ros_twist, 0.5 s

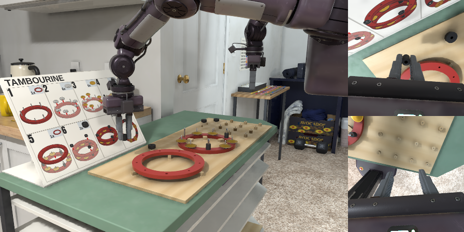R 378 -288 196, 0 0 -100, 32 -95 0, 51. L 603 234 83, 1 -1 -100, -50 -87 1, 15. Base. Camera 24 887 334, 51 -83 -22, -85 -52 0

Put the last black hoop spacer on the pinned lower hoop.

right_twist: {linear: {x: 0.001, y: -0.002, z: -0.001}, angular: {x: 0.00, y: 0.00, z: 0.00}}
right_gripper: {position: 0.051}
left_twist: {linear: {x: -0.054, y: -0.216, z: 0.002}, angular: {x: 0.01, y: 0.00, z: 0.00}}
left_gripper: {position: 0.009}
cmd_vel: {linear: {x: 0.000, y: 0.000}, angular: {z: 0.000}}
